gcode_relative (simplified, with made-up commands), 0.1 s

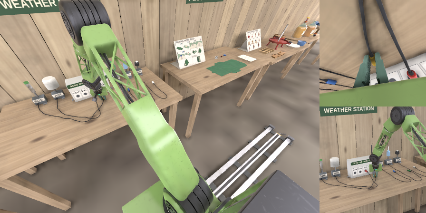R 938 96 2, 31 -14 -94, 40 92 0, 14. Base. Camera 10 150 670, 62 -40 -68, -54 -84 0

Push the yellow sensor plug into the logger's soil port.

G91 G1 X0.9 Y0.4 Z7.5 A0.0 B0.0 C2.7 S0.0
